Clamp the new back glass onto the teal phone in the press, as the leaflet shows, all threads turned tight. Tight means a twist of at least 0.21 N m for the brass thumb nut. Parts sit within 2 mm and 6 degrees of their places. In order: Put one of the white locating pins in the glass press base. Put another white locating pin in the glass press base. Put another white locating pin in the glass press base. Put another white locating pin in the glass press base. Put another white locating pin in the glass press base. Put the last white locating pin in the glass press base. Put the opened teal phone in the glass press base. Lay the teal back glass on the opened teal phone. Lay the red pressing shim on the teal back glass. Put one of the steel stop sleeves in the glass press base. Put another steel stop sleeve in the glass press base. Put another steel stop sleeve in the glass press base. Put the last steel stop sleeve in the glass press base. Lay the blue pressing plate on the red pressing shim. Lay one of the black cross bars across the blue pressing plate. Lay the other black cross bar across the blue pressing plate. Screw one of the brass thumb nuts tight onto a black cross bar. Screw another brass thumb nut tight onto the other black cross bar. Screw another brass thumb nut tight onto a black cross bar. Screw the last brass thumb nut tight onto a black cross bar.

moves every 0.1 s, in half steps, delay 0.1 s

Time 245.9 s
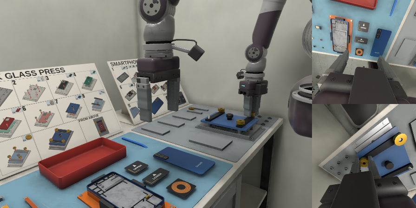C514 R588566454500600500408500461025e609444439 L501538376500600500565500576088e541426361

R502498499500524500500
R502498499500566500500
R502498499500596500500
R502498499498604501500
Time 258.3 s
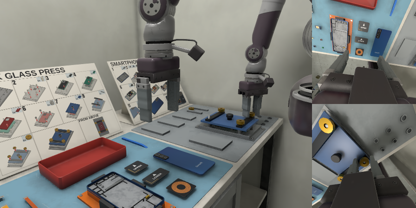C514 R588567454500600500591500541036e608444440 L501538376500600500565500576088e541426361

R502500499502394499500
R503498500502394499500
R503498500500396500500
R503498497500396500500
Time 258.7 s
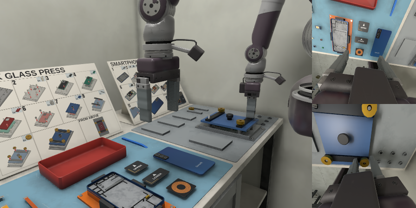C514 R588567454500600500535500594036e608444440 L501538376500600500565500576088e541426361

R502498499502396499500
R502500499503396500500
R503500500501394502500e505504496 Le498500501
R504498499500394500500
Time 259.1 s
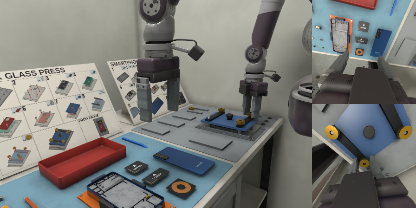C514 R588567454500600500459500591036e608444440 L501538376500600500565500576088e541426361

R503498500502396499500
R502498499503396500500
R502498499503394500500
R502498499502394499500
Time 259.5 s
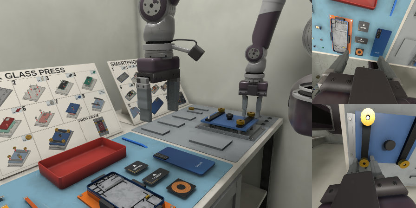C514 R588567454500600500407500536036e609444440 L501538376500600500565500576088e541426361

R502498499500396500500
R503498500500404500500
R503500500500440500500
R502500499500478500500
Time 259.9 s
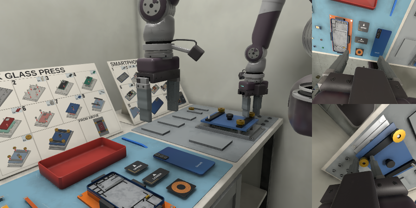C514 R588567454500600500406500465036e609444440 L501538376500600500565500576088e541426361

hold
hold
R503498500501500502480
hold
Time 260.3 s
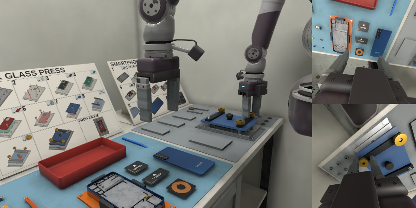C514 R588567454500600500408500461036e608444440 L501538376500600500565500576088e541426361

hold
hold
R502498499500508500500
R502498499500544500500
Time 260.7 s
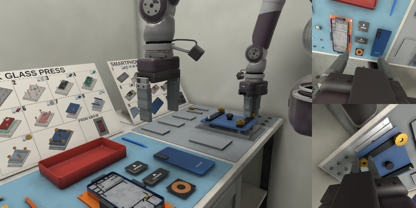C514 R588567454500600500408500461025e609444440 L501538376500600500565500576088e541426361

R502498499498584501500
R502498499498602501500
R502498499498604501500
R502498499498604501500e503502497
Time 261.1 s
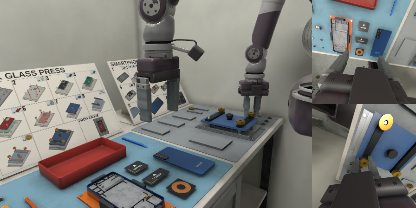C514 R588567454500600500402500521025e608444440 L500538376500600500565500576088e541426361

R502498499498606501500
R502498499498606501500
R502498499498606501500
R502498499498606501500
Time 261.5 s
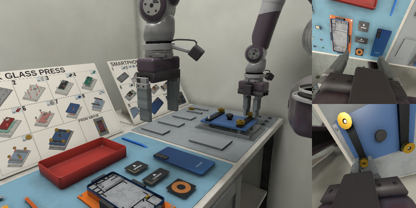C514 R588567454500600500445500584025e608444440 L501538376500600500565500576088e541426360

R502498499498604501500
R502498499500604503500
R502498499500606503500
R502498499498606501500
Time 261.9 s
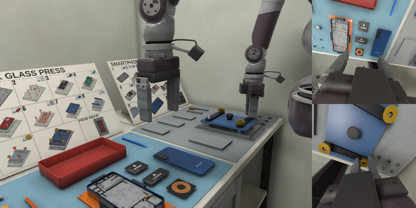C514 R588567454500600500521500598025e608444440 L501538376500600500565500576088e541426360

R502498499498604501500
R500498497498604501500
R500498497498606504500
R500498497498606504500
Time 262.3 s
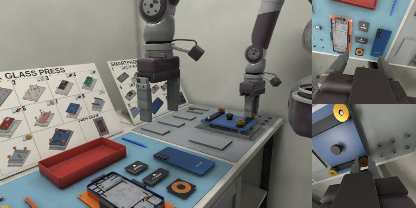C514 R588567454501600500584499555025e608444440 L501538376500600500565500576088e541426360

R500498497498606501500
R500498497498604501500
R500498497497604503500
R500498497497604503500e506502498 Le498500501
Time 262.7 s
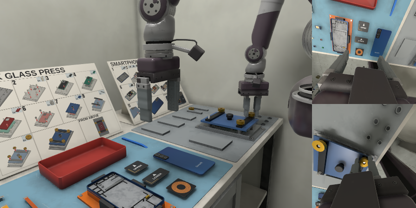C514 R588567454501600500598499479025e607444440 L501538376500600500565500576088e541426360

R500498497500606503500
R500498497500606503500
R500498497500606503500
R500498497498604501500
